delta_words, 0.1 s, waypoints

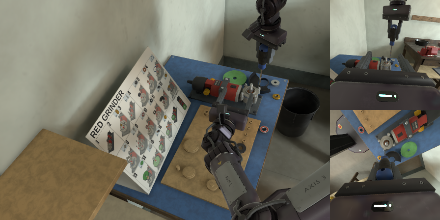R 265 674 796, 6 100 5, -63 0 78, 33. L 154 705 658, 43 -1 90, 90 0 -43, 75. Base. Camera 898, -9 75 66, 99 12 0

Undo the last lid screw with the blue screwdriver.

R down 4 tipnear 1 ccw 42 close 32 L down 1 away 1 tipaway 0 B501500500
